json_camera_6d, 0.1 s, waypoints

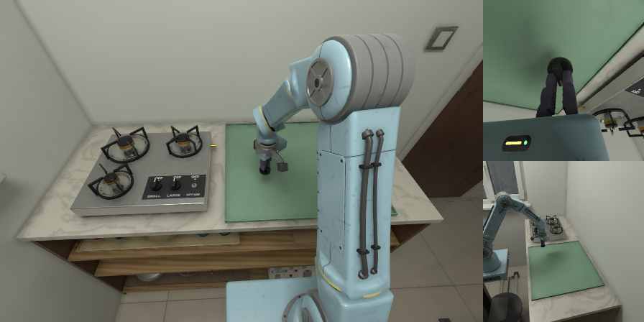R 77 17 732, 1 69 73, -78 46 -43, 10. Base. Camera 1541, 0 -68 -73
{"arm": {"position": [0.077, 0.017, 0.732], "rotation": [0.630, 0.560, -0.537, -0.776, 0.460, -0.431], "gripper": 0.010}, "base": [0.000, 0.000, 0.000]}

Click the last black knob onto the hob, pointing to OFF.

{"arm": {"position": [0.048, 0.017, 0.727], "rotation": [0.563, 0.597, -0.572, -0.826, 0.411, -0.385], "gripper": 0.000}, "base": [0.000, 0.000, 0.000]}
